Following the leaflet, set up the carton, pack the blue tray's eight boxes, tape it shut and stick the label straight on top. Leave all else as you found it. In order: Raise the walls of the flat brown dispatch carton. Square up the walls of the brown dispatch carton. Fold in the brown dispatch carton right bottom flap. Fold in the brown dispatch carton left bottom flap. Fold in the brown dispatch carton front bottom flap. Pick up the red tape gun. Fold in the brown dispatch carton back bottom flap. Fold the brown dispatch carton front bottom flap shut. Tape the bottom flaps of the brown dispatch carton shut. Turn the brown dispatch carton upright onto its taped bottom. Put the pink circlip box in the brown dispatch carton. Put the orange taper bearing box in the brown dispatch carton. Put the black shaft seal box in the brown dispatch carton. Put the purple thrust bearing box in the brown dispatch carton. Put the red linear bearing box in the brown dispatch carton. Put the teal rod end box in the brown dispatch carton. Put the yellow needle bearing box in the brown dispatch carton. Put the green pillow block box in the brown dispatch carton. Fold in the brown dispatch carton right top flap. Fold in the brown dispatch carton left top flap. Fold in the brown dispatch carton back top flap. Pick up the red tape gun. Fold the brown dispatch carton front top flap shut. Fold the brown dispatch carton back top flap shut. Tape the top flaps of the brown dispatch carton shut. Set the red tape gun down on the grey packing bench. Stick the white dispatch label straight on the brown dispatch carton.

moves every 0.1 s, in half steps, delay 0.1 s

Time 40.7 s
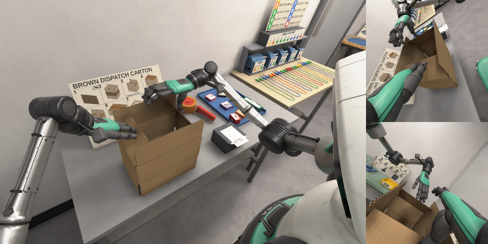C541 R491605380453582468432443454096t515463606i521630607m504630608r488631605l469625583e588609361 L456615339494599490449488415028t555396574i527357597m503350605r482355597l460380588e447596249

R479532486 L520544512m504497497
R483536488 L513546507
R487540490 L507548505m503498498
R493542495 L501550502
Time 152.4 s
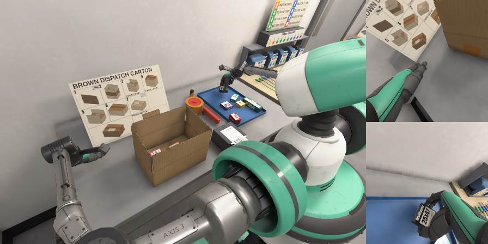C541 R576659517487599498498502600050t515514624i523579625m506579625r490540560l479539555e646598436 L429654343505597476521476405030t555396574i527356597m505347602r483355597l461377585e479589264

R490450477500490500500m500490498r500501498l500501498
R479410453499478498500
R465404423496462498500
R453422402495448497500t501521497r499501499l500501499e534472491
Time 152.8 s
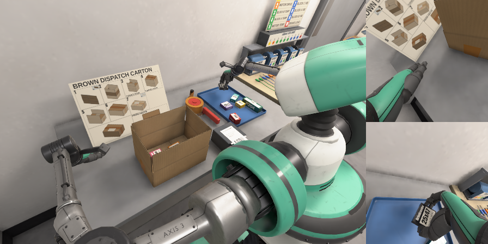C541 R574650513487599497491502600050t515514624i523579625m506579625r490541558l479540552e650595436 L429654343505597476521476405030t555396574i527356597m505347602r483355597l461377585e479588264

R448442388495440497500e525478493
R444452384495436497500e516484495
R444454381493434495500r500501499l500501499e506486498
R444456381495434494500e494488502
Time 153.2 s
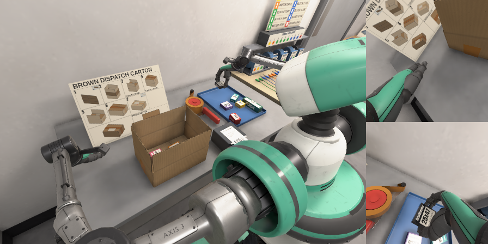C541 R564636491492599490453505588050t515514624i523579625m506579625r490542557l478541551e655590434 L429653343505597476521476405030t555396574i527356597m505347602r483355597l461377585e479588264

R443454379495434494500e485488504
R443454379493436495500e477486506
R443454379493436495500
R443456379493434495500
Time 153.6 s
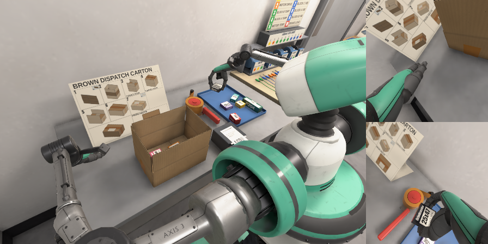C541 R553627466502599486419510558050t515514624i523579625m506579625r490542556l478542551e653588435 L429653343505597476521476405030t555396574i527356597m505347602r483355597l461377585e479588264

R442456381493434495500
R442456381493436495500
R442458378493438495500e425482505
R442464375496442495500e422478501
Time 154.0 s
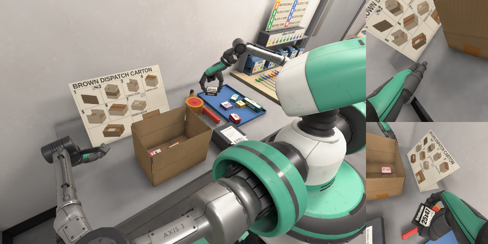C541 R541618441513598486402515515050t515514624i523579625m506579625r490542556l478542551e641585437 L429654343505597476521476405030t555396574i527356597m505347602r483355597l461377585e479589264

R444474374498448497500e416484497
R441484373498456497500e414486491
R439494380498462497500
R434496384500466497500
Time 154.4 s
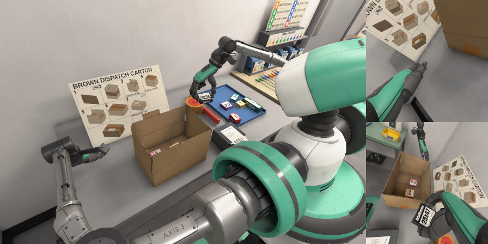C541 R530612416521597491404518478050t515514624i523579625m506579625r490542556l478542551e624582436 L429654343505597476521476405030t555396574i527356597m505347602r483355597l461377585e479589264

R437502381500468497500
R440504379502468499500e408490463
R449528387500470500500
R459558403500476500500
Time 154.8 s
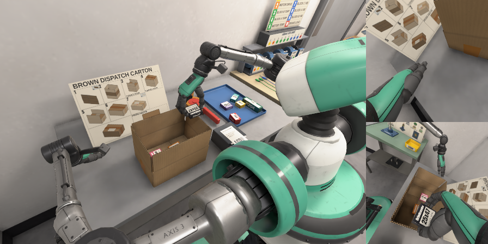C541 R517612391525597497413521455050t515514624i523579625m506579625r490542556l478542551e603580430 L429654343505597476521476405030t555396574i527356597m505347602r483355597l461377585e479589264

R476596440499486498500
R491622479500494500500e490554500
R502636496e507558509
R508638497e508560507
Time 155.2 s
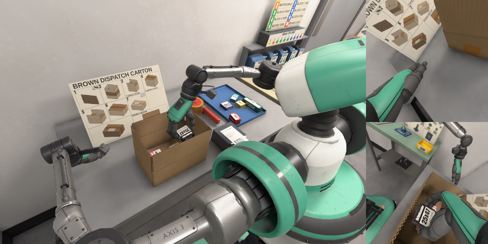C541 R511630377526597500420522445050t515514624i523579625m506579625r490542556l478542551e593587426 L429654342505597476521476405030t555396574i527356597m505347602r483355597l461377585e479588264

R509638493e507562502
R507630492e506560498
R505596493e502546496
R503558498e502526496
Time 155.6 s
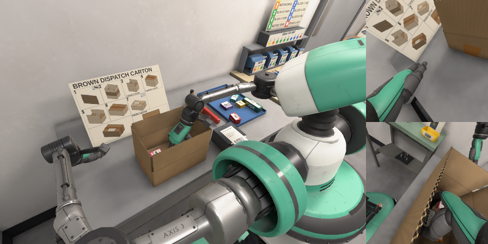C541 R512659376526597500419521445050t515514624i523579625m506579625r490542556l478542551e594600426 L429654343505597476521476405030t555396574i527356597m505347602r483355597l461377585e479588264

R501528502
R500512500
R500504500
hold
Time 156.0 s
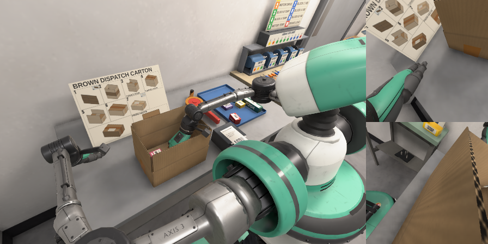C541 R512667376525597500419521445050t515514624i523579625m506579625r490542556l478542551e594603425 L429654343505597476521476405030t555396574i527356597m505347602r483355597l461377585e479589264

hold
Rt501511499i500495500m500495499
Rt500499500i500499500m500499500
Ri500501500m500501500
Rt500499500i500502500m500502500
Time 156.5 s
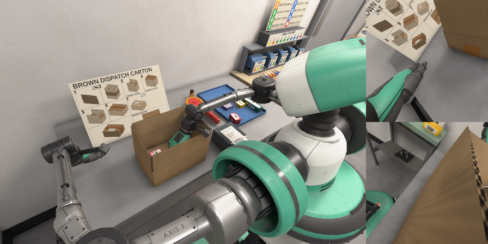C541 R512667376525597500419521445053t515511625i524579625m507579625r490542556l478542551e594603425 L429654343505597476521476405030t555396574i527356597m505347602r483355597l461377585e479589264

Rt500499500i500503500m500503500
Rt500498500i500503500m500504500
Rt500492500i500508500m500510500r500500503l500499503
Rt500494500m500512500r500499504
Rm499512501r500497504l501498506
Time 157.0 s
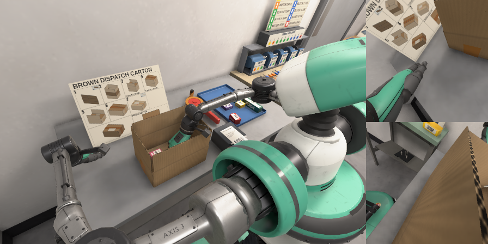C541 R512667376525597500419521445061t515508625i524584625m507583624r490542557l478541551e594603425 L429654343505597476521476405030t555396574i527356597m505347602r483355597l461377585e479589264

Rm499510501r500499505l500499504
R500474500r500499504l500500503
R500422500m500508501r500501503l500500502
R498378501m500499500r500500502e501442507
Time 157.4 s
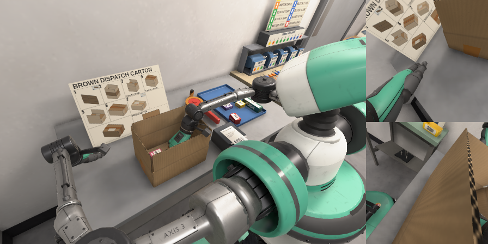C541 R512665376525597500419521445072t515504625i524589625m506593625r490540563l478540557e595603426 L429654343505597476521476405030t555396574i527356597m505347602r483355597l461377585e479589264

R500362500m500495500r500500502l501500501e499434506
R500362500m500494500l501500501e497436500
R499364498e496440495
R505368509499502498500t500494500i500507500m500505500e502442496
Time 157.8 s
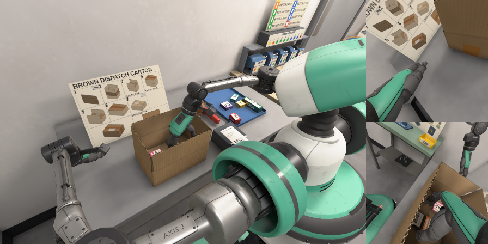C541 R512639376525597500419521445071t515504624i524589625m506591625r490540565l479540559e595590427 L429654342505597476521476405030t555396574i527356597m505347602r483355597l461377585e479589264

R517380528499506498500l500500501e518446504
R536406558498514501500t500495500
R555448589498522501500
R569482611498528501500
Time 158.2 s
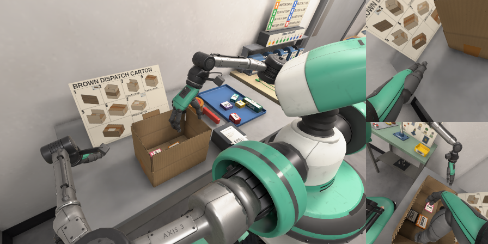C541 R515614382524597498416520449083t515498625i524596625m506596625r490540566l479539560e599580428 L429654342505597476521476405030t555396574i527356597m505347602r483355597l461377585e479588264

R573496618498530501500
R572504617500532503500e608508527
R570514615501536502500
R571524612501542502500
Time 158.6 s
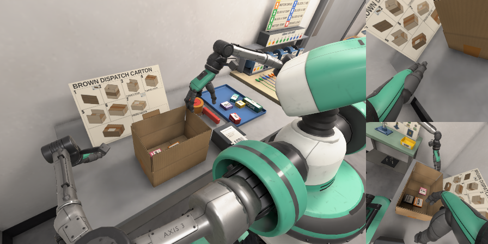C541 R530612405521597492407518468084t515497625i524596625m506596625r490540566l479539560e621582436 L429654343505597476521476405030t555396574i527356597m505347602r483355597l461377585e479588264

R569536611500546503500
R568544609501550504500
R568550609502554503500e597518487
R568550606504554505500e588516482
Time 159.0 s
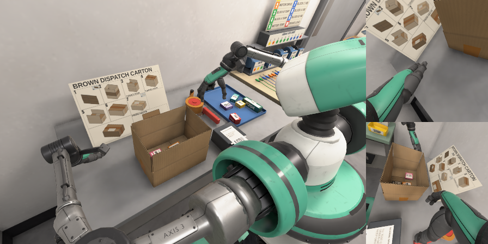C541 R544619428515598486401515500084t515497625i524596625m506596625r490540566l479539560e643587437 L429654343505597476521476405030t555396574i527356597m505347602r483355597l461377585e479589264

R567550605504554505500e580516478
R567552605504554505500e568516477
R568552606504556505500e558514477
R567554605501556504500e551514478
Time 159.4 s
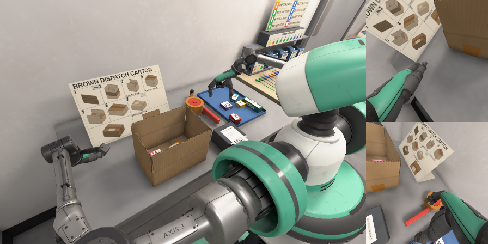C541 R558630451506599484409512539084t515497625i524596625m506596625r490540566l479539560e660590432 L429653343505597476521476405030t555396574i527356597m505347602r483355597l461377585e479588264

R567552605502554506500
R565558602504552505500
R561570594504548502500
R548572574504536502500
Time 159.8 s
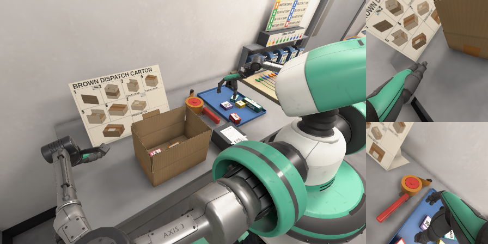C541 R572641473495599484430508571084t515497625i524596625m506596625r490540566l479539560e669593428 L429654343505597476521476405030t555396574i527356597m505347602r483355597l461377585e479588264

R527562545501522502500
R512542519
R502518506502502499500
R500504500
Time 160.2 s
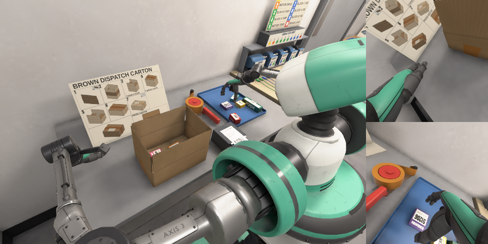C541 R579654484492599486444507583084t515497625i524596625m506596625r490540566l479539560e670596427 L429654343505597476521476405030t555396574i527356597m505347602r483355597l461377585e479588264

hold
hold
hold
R501530502
